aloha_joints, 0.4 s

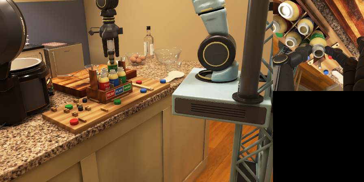R joints -2 12 -11 120 1 47 51, 580 -82 203, 2 -4 -100, 49 -87 4, 26, tips 0 -26 175, 30 99 175, 0 23 177, -30 95 176. Torso joints 551. Camera -44 982 470, 40 -85 -34, -91 -41 -5
[-0.036, 0.216, -0.196, 2.089, 0.013, 0.813, 0.888, 0.17, 0.000, -0.026, 0.175, 0.030, 0.099, 0.175, 0.000, 0.023, 0.177, -0.030, 0.095, 0.176, 0.551]

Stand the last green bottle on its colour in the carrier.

[-0.030, 0.277, -0.190, 2.131, 0.030, 0.709, 0.876, 0.07, 0.000, -0.004, 0.166, 0.030, 0.099, 0.175, 0.000, -0.011, 0.161, -0.030, 0.094, 0.176, 0.551]
